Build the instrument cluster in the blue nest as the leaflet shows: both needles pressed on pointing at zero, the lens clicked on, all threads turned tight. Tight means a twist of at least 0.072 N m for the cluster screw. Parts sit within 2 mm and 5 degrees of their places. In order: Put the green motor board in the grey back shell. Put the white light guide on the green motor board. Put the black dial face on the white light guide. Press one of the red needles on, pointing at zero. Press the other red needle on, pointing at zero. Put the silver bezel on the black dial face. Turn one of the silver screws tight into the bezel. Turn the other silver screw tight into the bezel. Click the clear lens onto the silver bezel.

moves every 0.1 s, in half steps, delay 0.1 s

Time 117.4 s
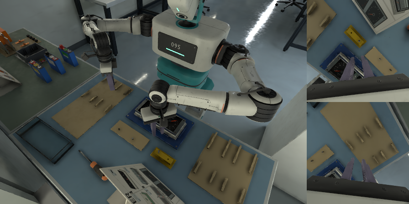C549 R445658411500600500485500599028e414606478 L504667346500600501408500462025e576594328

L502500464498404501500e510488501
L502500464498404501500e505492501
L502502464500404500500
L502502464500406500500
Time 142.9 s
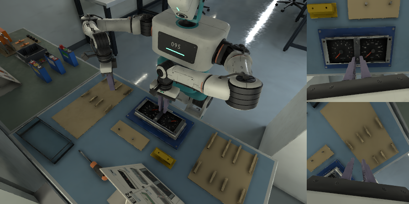C549 R445658411500600500485500599028e414606478 L512675384500600500408500540015e562586333

L500500500500384500500
L500500500498384501500
L500500500498384501500e499482505
L500500500501384502500
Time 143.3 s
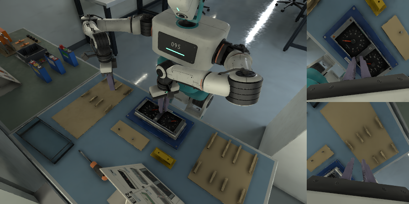C549 R445658411500600500485500599028e414606478 L512675384500600499417500444015e561582335

L500500500501384502500
L500500500500384500500e498480508
L500500500500384500500
L500500500500384500500
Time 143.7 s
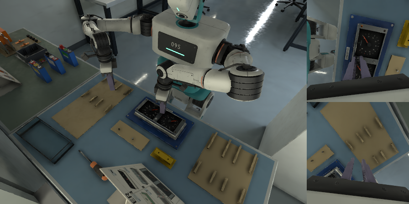C549 R445658411500600500485500599028e414606478 L512675384500600500492500400015e561578336

L503500501500384500500
L500500500500384500500e497478511
L498500501500384500500
L500500500500384500500
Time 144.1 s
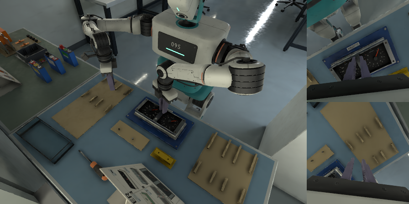C549 R445658411500600500485500599028e414606478 L512675384500600500565500424015e561575338

L500500500500384500500
L500500500500384500500e496474516
L500500500500384500500
L500500500500392500485
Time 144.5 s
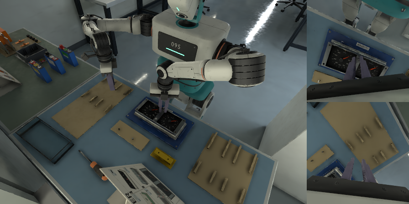C549 R445658411500600500485500599028e414606478 L512675384500600501600500503015e560570340

L500500500500434500500
L500500500500478500500
hold
hold
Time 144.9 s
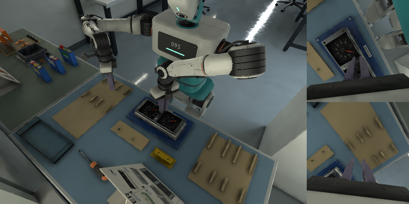C549 R445658411500600500485500599028e414606478 L512675385500600500585500553008e560567343

hold
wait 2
L498500497500550500500
L498500497500600500500
L498500497498616501500
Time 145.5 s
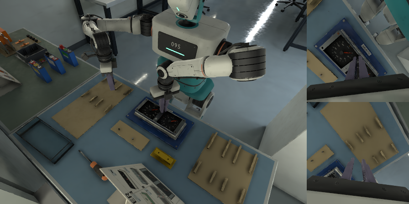C549 R445658411500600500485500599028e414606478 L512675385500600501598500519008e560570341

L496500498498618501500e503520486
L496500498500618500500
L496500498500618500500
L493500497501618502500e504516491
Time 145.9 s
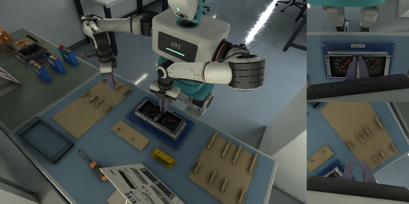C549 R445658411500600500485500599028e414606478 L512675385501600500576499435008e561575338

L493500497501618502500
L495500499501618502500
L493500500501618502500
L493500500501620502500
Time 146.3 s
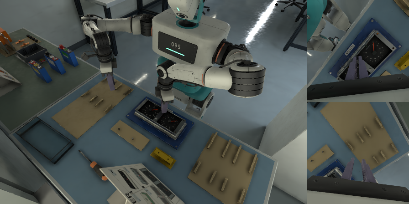C549 R445658411500600500485500599028e414606478 L513675384501600500497500400008e561579336

L493500500501620502500e500514496
L493500500501618502500
L494500501501618502500
L492500502501618502500
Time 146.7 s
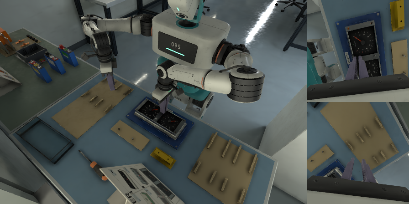C549 R445658411500600500485500599028e414606478 L512675384501600499420500440008e562582334

L495500503501618502500e501510497
L495500503501618502500
L495500503501620502500
L495500503500620500500
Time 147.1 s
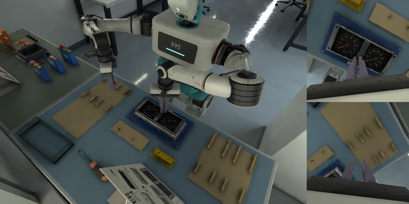C549 R445658411500600500485500599028e414606478 L512675384500600499403500525008e562585333

L496500505500618500500e498512497
L498500504500618500500
L498500504500618500500
L497500502500618500500e501510497
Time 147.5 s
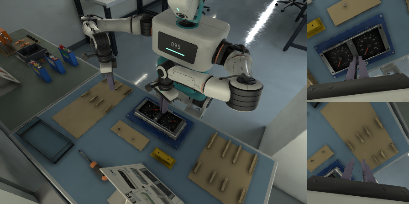C549 R445658411500600500485500599028e414606478 L512675384499600499449500586008e562587332

L498500501500620500500
L498500501500620500500
L498500501500608500510e501506497
L497500499500566500507
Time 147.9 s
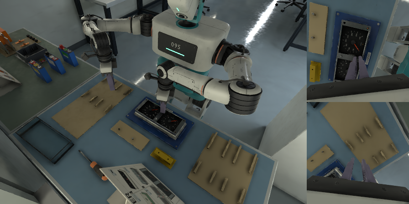C549 R445658411500600500485500599028e414606478 L512675384500600500544500590008e563590332

hold
hold
hold
hold
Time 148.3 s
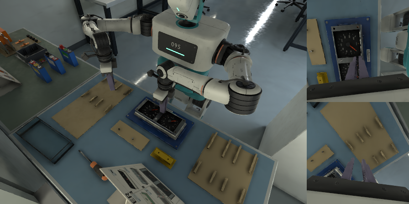C549 R445658411500600500485500599028e414606478 L512675384500600500553500585008e563590332

hold
L500500500500500500500
L503500501500492500500
L502500499500450500500
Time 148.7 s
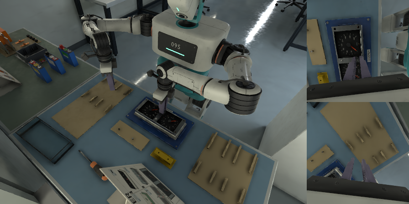C549 R445658411500600500485500599028e414606478 L512675384500600500551500586015e563590332

L500500500500406500500
L500500500500388500500e499488503
L500500500500384500500
L500500500500384500500
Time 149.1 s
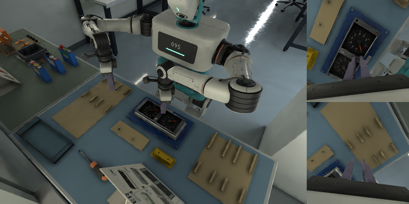C549 R445658411500600500485500599028e414606478 L512675384500600500474500597015e562588332

L500500500501384502500e500486504
L500500500501384502500
L500500500500384500500
L500500500500384500500
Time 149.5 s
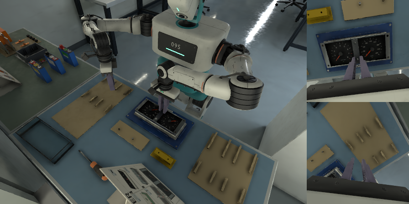C549 R445658411500600500485500599028e414606478 L512675384499600499408500540015e562586333

L500500500500384500500e498486504
L500500500500384500500
L500500500500384500500e499484505
L500500500501384502500
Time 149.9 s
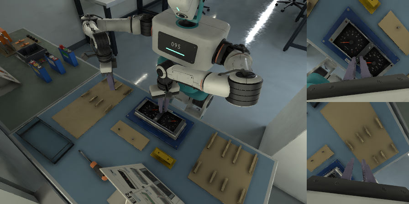C549 R445658411500600500485500599028e414606478 L512675384500600499411500454015e561583334

L500500500501384502500
L502500499500384500500e499482505
L500500500500384500500
L498500501500384500500
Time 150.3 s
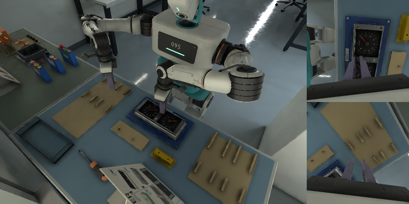C549 R445658411500600500485500599028e414606478 L512675384500600500481500402015e561580335

L500500500500384500500e498484508
L500500500500384500500
L501500502500384500500e499478510
L500500500498384501500
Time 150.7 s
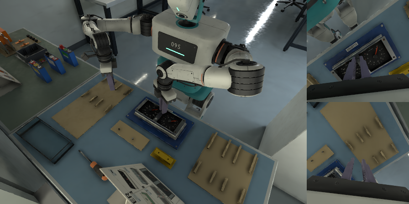C549 R445658411500600500485500599028e414606478 L512675384500600500565500424015e561576337

L502500499500384500500
L500500500500384500500e498476513
L500500500500384500500
L500500500500384500500
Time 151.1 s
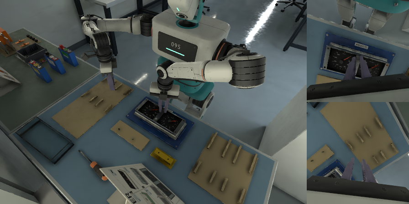C549 R445658411500600500485500599028e414606478 L512675384500600500600500503015e560570340

L500500500500392500485
L500500500500434500500
L500500500500478500500
hold
